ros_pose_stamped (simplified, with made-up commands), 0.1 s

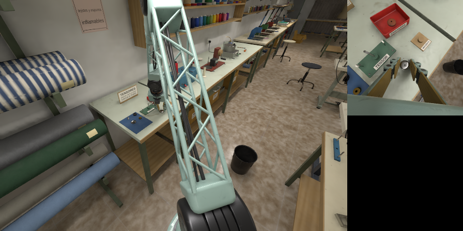R 705 -553 909, 23 -35 -91, -84 -54 0, 37. Camera 33 142 1607, 48 -61 -62, -79 -62 0
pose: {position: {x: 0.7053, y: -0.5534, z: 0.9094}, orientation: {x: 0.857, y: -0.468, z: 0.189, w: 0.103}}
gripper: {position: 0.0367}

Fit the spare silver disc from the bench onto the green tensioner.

pose: {position: {x: 0.7077, y: -0.5523, z: 0.9385}, orientation: {x: 0.857, y: -0.467, z: 0.189, w: 0.103}}
gripper: {position: 0.0321}
